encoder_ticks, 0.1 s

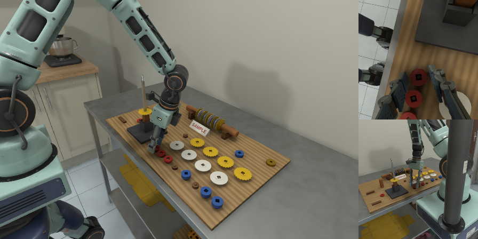R joints -15 36 -33 118 42 52 15, 407 -11 45, -14 27 -95, 88 48 0, 41. Torso joints 394. Base. Camera 92 -548 510, 54 68 -50, 79 -62 1
1875,2463,1678,3386,2524,2643,2220,41,394,0,0,2048

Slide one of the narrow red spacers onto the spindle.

1875,2463,1678,3386,2524,2643,2220,23,394,0,0,2048
